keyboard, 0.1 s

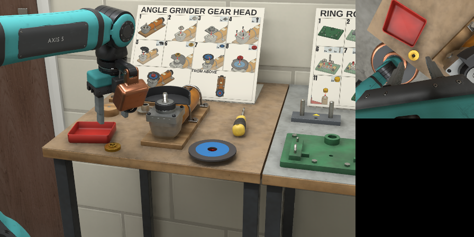R -171 442 1115, -8 99 12, 81 0 58, 56. Camera 532, -1 38 93, 100 3 0

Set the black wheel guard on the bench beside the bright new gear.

> d11 r16 w8 q3 x32
